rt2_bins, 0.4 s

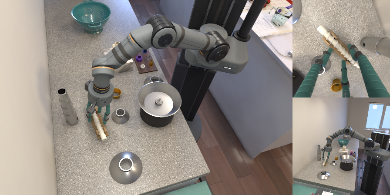R 505 -437 51, 11 -13 -99, 62 -77 17, 62. Base. Camera 978 -176 912, -60 -7 -80, -21 97 8

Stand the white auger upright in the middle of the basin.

0 129 125 114 128 128 128 131 128 128 128
